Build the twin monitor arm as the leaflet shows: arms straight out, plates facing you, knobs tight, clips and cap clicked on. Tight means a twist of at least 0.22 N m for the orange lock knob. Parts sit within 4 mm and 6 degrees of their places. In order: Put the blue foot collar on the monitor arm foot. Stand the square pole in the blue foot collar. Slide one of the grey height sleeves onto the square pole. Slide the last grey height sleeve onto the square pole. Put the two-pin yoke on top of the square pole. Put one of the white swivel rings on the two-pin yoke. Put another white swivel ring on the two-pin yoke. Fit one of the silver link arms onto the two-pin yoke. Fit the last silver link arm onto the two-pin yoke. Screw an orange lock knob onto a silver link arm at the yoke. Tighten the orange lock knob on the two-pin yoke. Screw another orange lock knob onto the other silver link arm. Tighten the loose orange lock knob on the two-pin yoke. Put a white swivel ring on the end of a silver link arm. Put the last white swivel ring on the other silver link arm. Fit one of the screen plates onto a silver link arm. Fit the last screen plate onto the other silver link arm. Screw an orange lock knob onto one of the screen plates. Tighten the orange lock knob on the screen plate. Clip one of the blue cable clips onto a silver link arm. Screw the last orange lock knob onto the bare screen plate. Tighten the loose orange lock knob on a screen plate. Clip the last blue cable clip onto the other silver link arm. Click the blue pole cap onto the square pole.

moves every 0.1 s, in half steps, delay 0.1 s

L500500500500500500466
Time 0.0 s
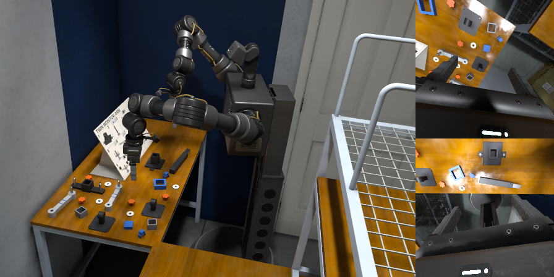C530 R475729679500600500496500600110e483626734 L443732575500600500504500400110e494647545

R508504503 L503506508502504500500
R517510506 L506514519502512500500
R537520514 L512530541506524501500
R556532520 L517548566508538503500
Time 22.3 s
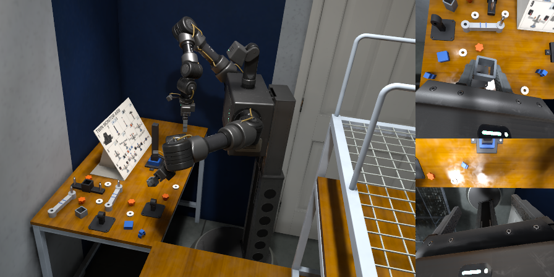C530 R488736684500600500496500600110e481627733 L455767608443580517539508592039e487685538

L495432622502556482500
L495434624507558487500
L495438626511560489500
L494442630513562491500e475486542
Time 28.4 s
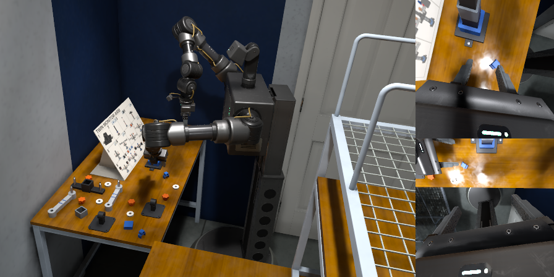C530 R488736684500600500496500600110e481627733 L459783660508591541598500482051e464688579

L539502420445500510500
L526500442459500508500
L515500467475500505500
L506500485488500503500
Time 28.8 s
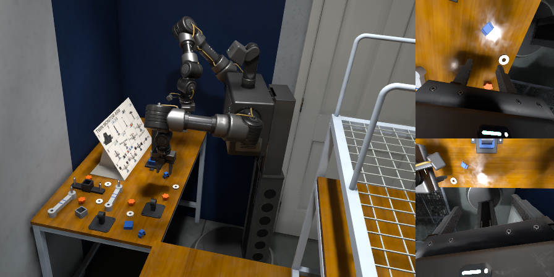C530 R488736684500600500496500600110e481627733 L466784645501600506598500482051e463677592

hold
hold
hold
B500500499
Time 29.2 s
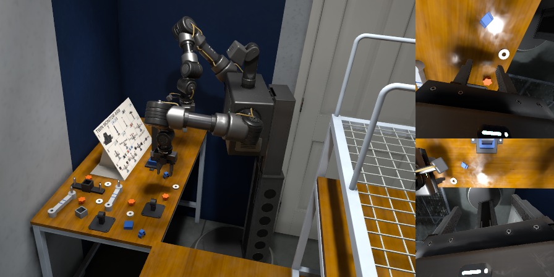C530 R488736684500600500496500600110e481627733 L467784643500600500598500482051e463676595

B498500491
B493500476
L502498504 B489500458
R506498505 B485501444
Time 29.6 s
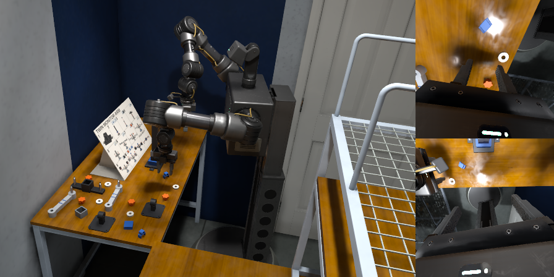C530 R490736687500600500500500600110e484627736 L467784647500600500597500477051e462676598

R505498507 B483501435
B482501432
B482501434
L498502498500502500500 B483501437
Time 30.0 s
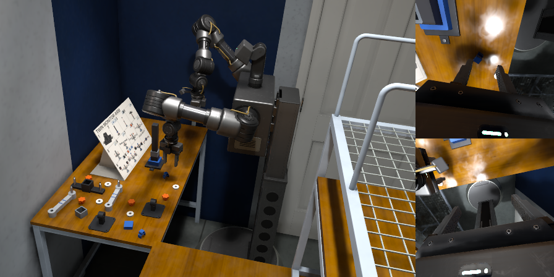C530 R503736703500600500519500598110e505627750 L473783668500600500591500459051e458676619

B486501447
B490500462
L498500498 B494500480
hold
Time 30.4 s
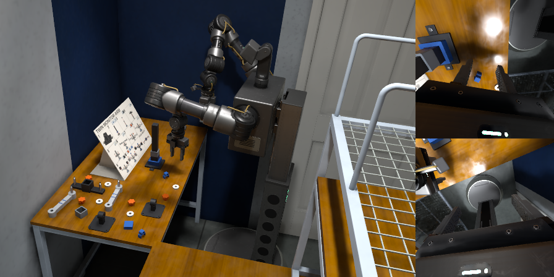C530 R515736712500600500533500594110e525627759 L480783682499600500584500446051e458676637

R495500493 L497500494500498498500
hold
R500500500 L500500500
hold
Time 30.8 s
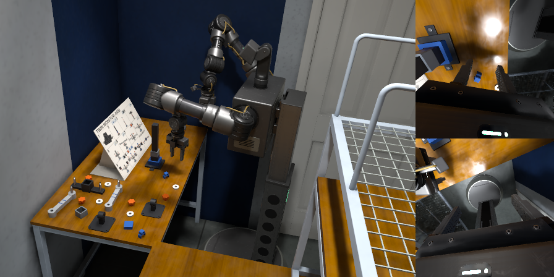C530 R514736711500600500533500594110e526627760 L480784681500600500584500446051e458676638

hold
hold
hold
L494500485498492502505
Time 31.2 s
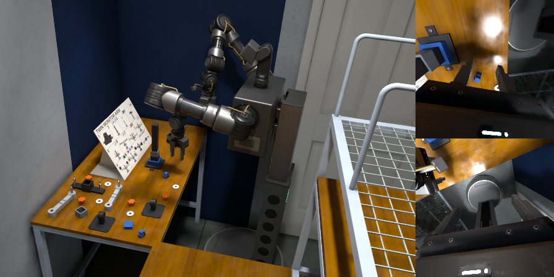C530 R514736712500600500533500594110e526627760 L480784681500600500584500446051e458676638

L485500468496480504500
L468500438491460509500
L455500415489444513500
L447500394486432517500
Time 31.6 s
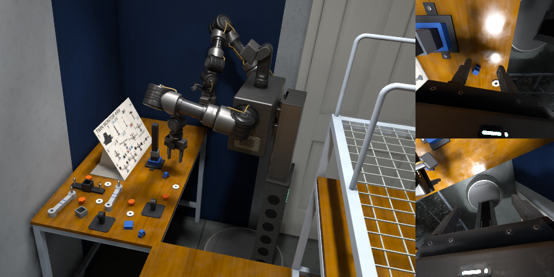C530 R514736712500600500533500594110e526627760 L476784673497600496593501462056e457676634

L441498387486426521500e483510430
L442498385487426525500
L442500385489426527500
L442500385491426529500
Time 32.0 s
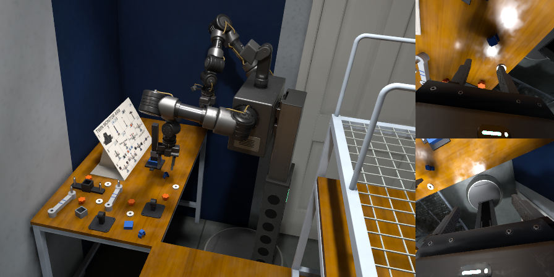C530 R514736711500600500533500594110e526627760 L465783652488598484599513509056e454677622

L440498387493428529500
L435498393495428532500
L431498396494428536500e499500450
L426500404496430538500e500502458
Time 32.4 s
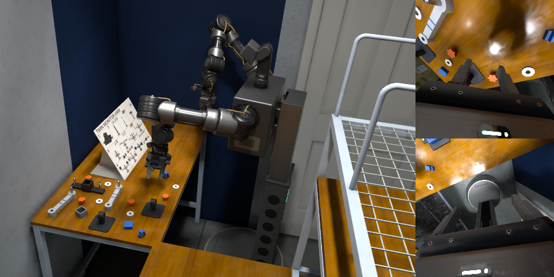C530 R514736711500600500533500594110e526627760 L453783630480594472578533553056e453678609

L421500411498432540500e502506466
L414500419502434542500
L408500422501434544500
L401502427503436547500
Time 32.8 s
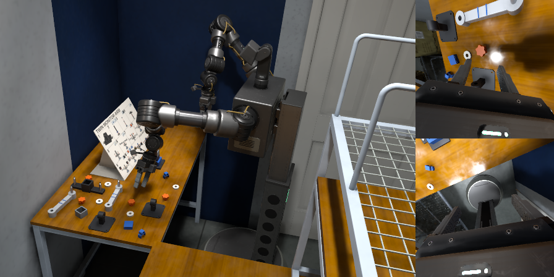C530 R514736712500600500533500594110e526627760 L440784615473588461542547577056e454679601

L398504435505438549500
L392504440507440551500
L387502446508442553500
L385502450510444553500
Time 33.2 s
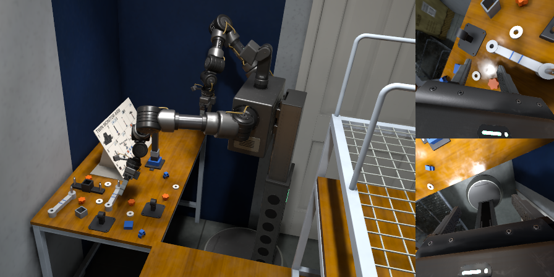C530 R514736711500600500533500594110e527627760 L417784600464578449484549586056e454684598

L384502452512446556500
L382504451512448560500e499562514
L384504452514450560500e500574516
Re498500500 L388508454514454560500e506586521
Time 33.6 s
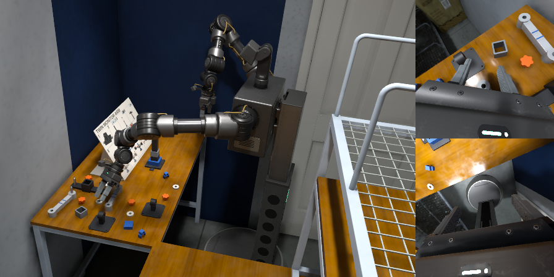C530 R514736711500600500533500594110e526627760 L395785590458567439439528574056e453693600

L398512459512460556500e508588535
L435522471508474537500e510574535
L469534489504490519500e509556525
L490526501501498508500e507534511
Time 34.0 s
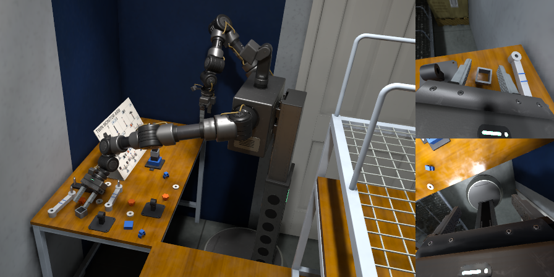C530 R514736711500600500533500594110e526627760 L379788582454558433418502558056e454709605

hold
hold
hold
hold
L500510500
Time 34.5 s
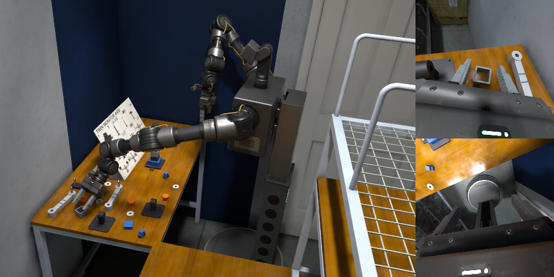C530 R514736711500600500533500594110e526627760 L378790582453557433418500557056e455713607

L500524500
L502542502500502498500
L500552504
L500546504
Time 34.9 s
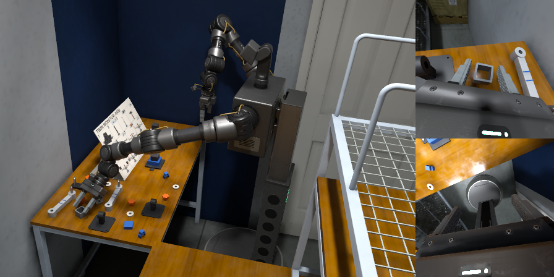C530 R514736711500600500533500594110e526627760 L378795582453558433419500558056e456717609

L500532502500500500460
L502516502500500500460
L502506500500500500460
L500500500500500500460
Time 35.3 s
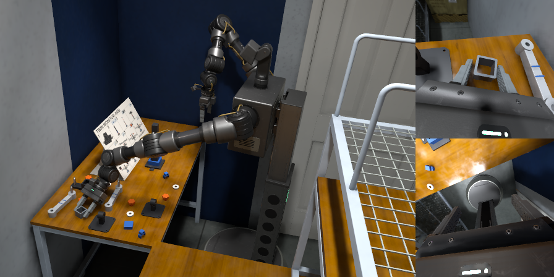C530 R514736711500600500533500594110e526627760 L378801583453558433419501558045e459724614

L500498500500500500460
hold
L500496500
L500482500
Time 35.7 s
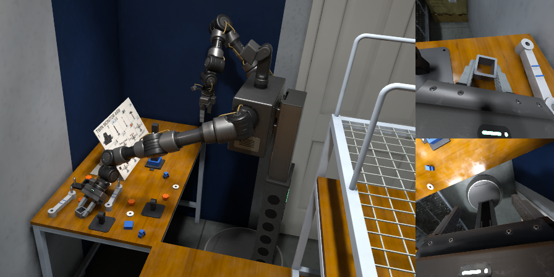C530 R514736711500600500533500594110e526627760 L378801583453558433419501558039e459724614

L502462502500502498500
L510434519503508488500
L526414539505518474500
L543406565508534459500
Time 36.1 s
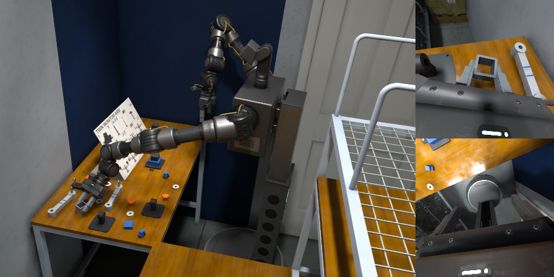C530 R514736711500600500533500594110e526627760 L379793585453560436421503561039e456716608

L557408584510546447500
Re500498500 L564412597512554445500e499384450
L566410601514560445500
L566410601517562450500e512392463
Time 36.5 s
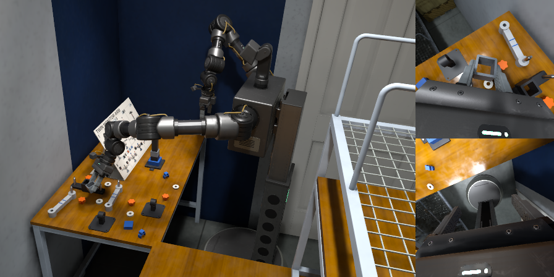C530 R514736711500600500533500594110e526627760 L390775601458579454447520583039e454693596

L568410604519566454500e515402469
L568414604520568460500e517418472
L569418604522572464500e519434470
L568424604525572470500e521434474
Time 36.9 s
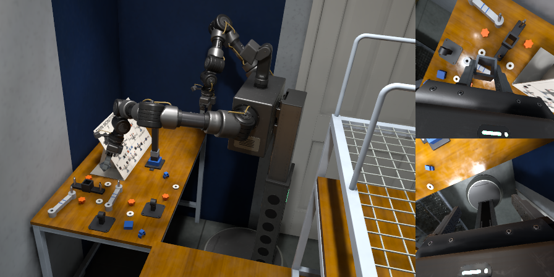C530 R514736711500600500533500594110e526627760 L402758621469593481494518598039e456675589

L566432603527574475500e520444478
L565442605530574481500e517464476
L567450606532576485500e511490473
L567456606535574492500e507504473
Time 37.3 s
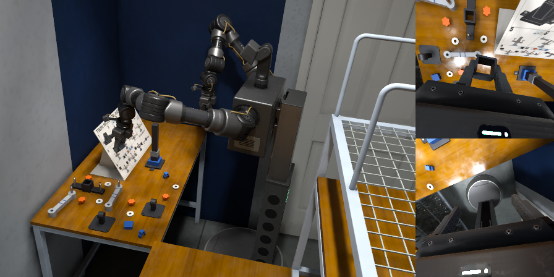C530 R514736712500600500533500594110e526627760 L415746640481598510542499591039e460664584

L568460604537574496500
L568468604540572502500
L567472606541572508500
L568476604543568513500
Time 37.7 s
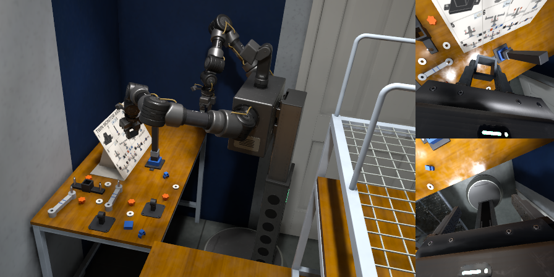C530 R514736711500600500533500594110e526627760 L427739660494592539579480558039e461665579

L567478606546566517500
L566480603548562521500
L566480601552560526500
L562480597551554530500e490552501
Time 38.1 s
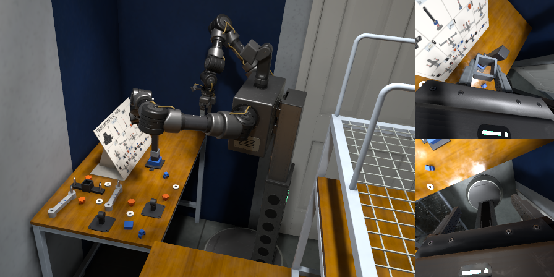C530 R514736711500600500533500594110e526627760 L438735678504579562596480519039e460673577

L559486589549548529500e489552507
L542506563536532522500e491546509
L521524534519516512500
L507524513
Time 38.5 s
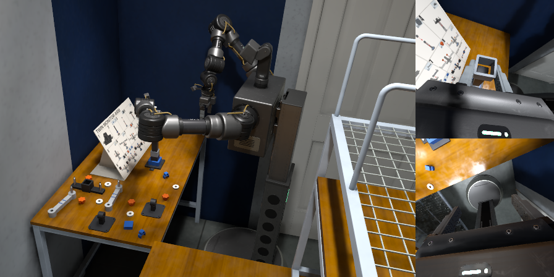C530 R514736712500600500533500594110e526627760 L449734694514559580599499484039e458682578

hold
L500502500502500500500
hold
hold
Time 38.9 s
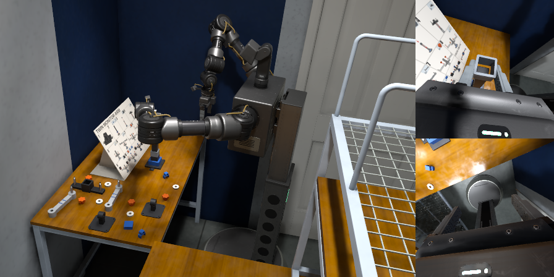C530 R514736711500600500533500594110e526627760 L450736695514557581598500483039e458685579

L500508502
L500518502
L500522500
L500526500
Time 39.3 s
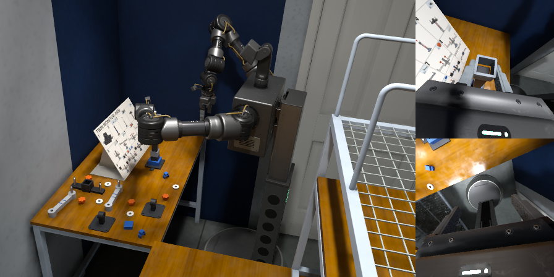C530 R514736711500600500533500594110e526627760 L450738696514557581598500483039e458686579

L500538500
L500556500
L500570500
L500578500
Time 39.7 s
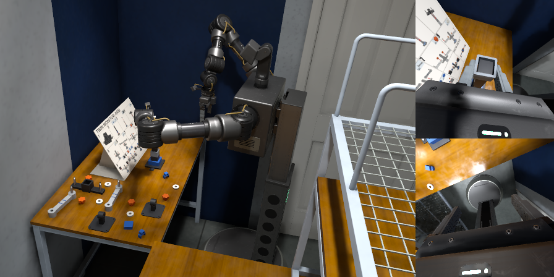C530 R514736711500600500533500594110e526627760 L450745696514557581598500483039e457690580

L500580500
L502580500e499542514
L500578500
L500578500
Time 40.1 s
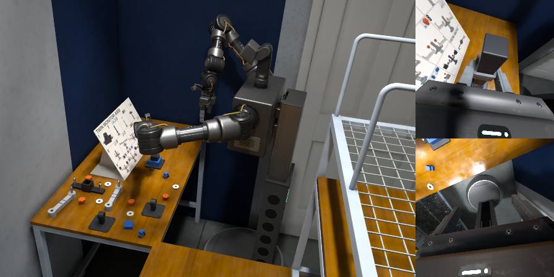C530 R514736711500600500533500594110e526627760 L450762696515557581598500482039e457699582

L500576500
L502568500
L502550500
L500530498
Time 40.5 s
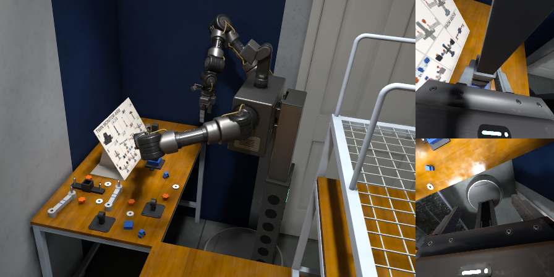C530 R514736711500600500533500594110e526627760 L450776696514557581598500482039e457708585

L500512500
hold
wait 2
L500500500498500500512
hold
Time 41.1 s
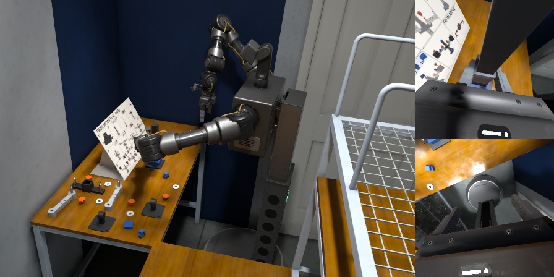C530 R514736711500600500533500594110e526627760 L450779696514557581598500483039e458710585

hold
hold
L499500492
L496500477
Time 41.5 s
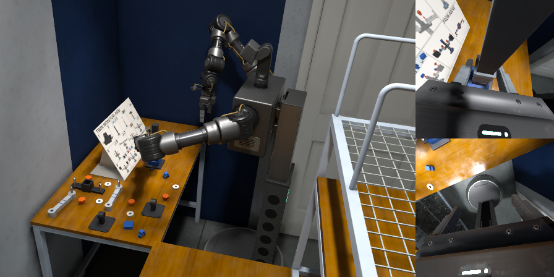C530 R514736711500600500533500594110e526627760 L450779696514558581598500483051e458710586

L491500451
L484500424498498500500
L472502403492488497509
L458504387485474494500
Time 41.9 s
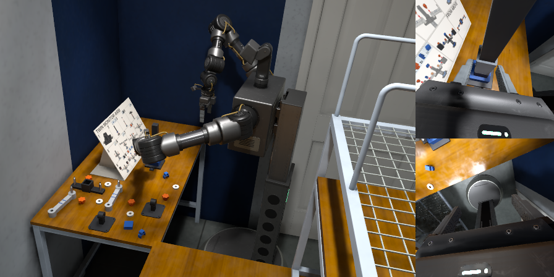C530 R514736712500600500533500594110e526627760 L448779687514558580599500483051e459709579

L444504380477460494500e528462423
L437504377473448493500e530462429
L424504377473440493500e531464435
L414506380476434495500e530474445
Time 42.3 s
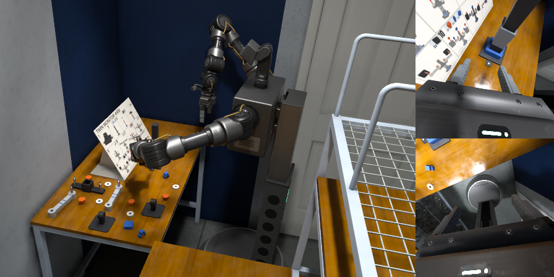C530 R514736711500600500533500594110e526627760 L439780665498568573600495507060e465703564

L399504391480430500500
L387504404485426504500
L373502422491426507500
L364500439497426512500
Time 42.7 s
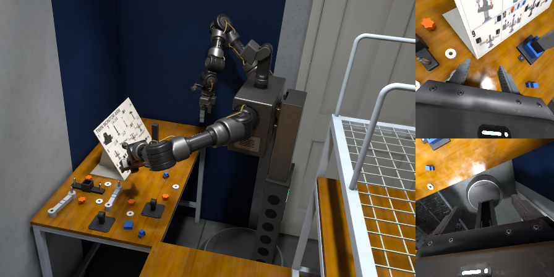C530 R514736711500600500533500594110e526627760 L420781643469577556586497551060e470699555

L358498457503428514500
L356498473508432519500
L357500483512436521500e467530567
L362502490514442524500e468534573
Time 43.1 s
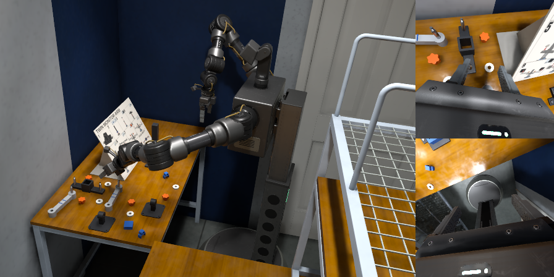C530 R514736711500600500533500594110e526627760 L394781633441573535553502585060e467702561

L396512495512458519500
L442526500509476513500
L478528502
hold
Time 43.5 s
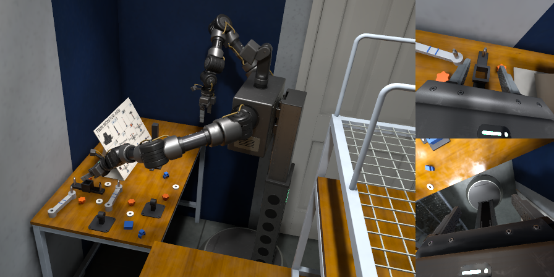C530 R514736712500600500533500594110e526627760 L373783631425563520525500597060e462709573

hold
hold
hold
hold
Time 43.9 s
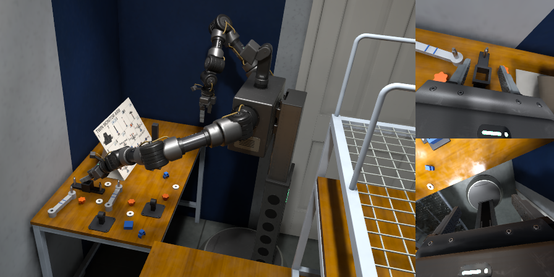C530 R514736711500600500533500594110e526627760 L372785631424562519524499597060e462711574

hold
L502512500
L502524500
L502542502
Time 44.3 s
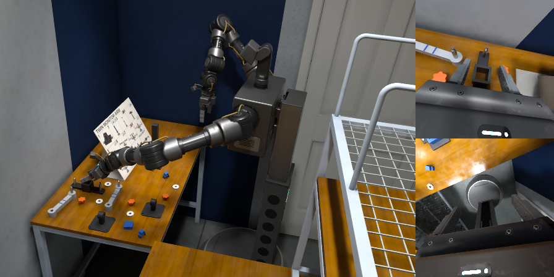C530 R514736711500600500533500594110e526627760 L373786631424562519524499597060e462711574

L500548502
L500548500
L500532500498500502460
L500516500500500500460
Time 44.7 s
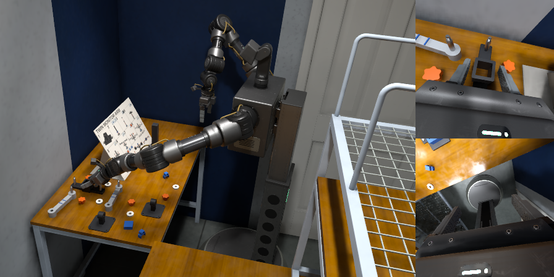C530 R514736711500600500533500594110e526627760 L373795631424562519524500597060e462716577

L500504500500500500460
L500500500500500500460
L502500500500500500460
L502500500500500500490
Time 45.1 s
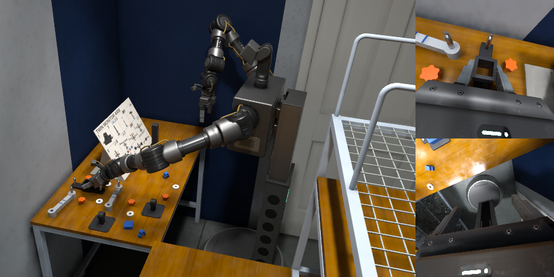C530 R514736711500600500533500594110e526627760 L373796631424562519524500597044e462718578

L502498500500500500490
L500482500500500500490
L500462500
L502428500500500500500
L510406503498502500500
